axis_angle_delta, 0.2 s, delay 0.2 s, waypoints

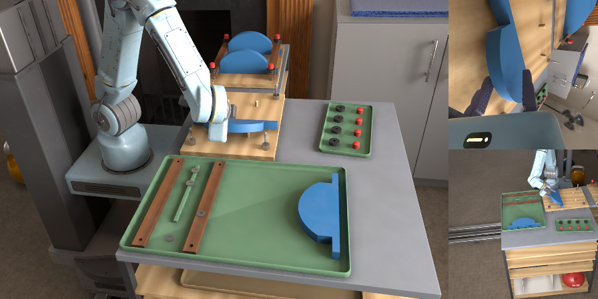R 399 -34 82, -1 78 -62, -1 62 78, 50. Base. Camera 638 -971 654, -21 79 -58, 98 21 -6

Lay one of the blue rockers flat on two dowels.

position: 0.0 0.1 -0.2; rotation: 0.31 0.69 -0.66 0.4; gripper: 1.0
base: 0.0 0.0 0.0
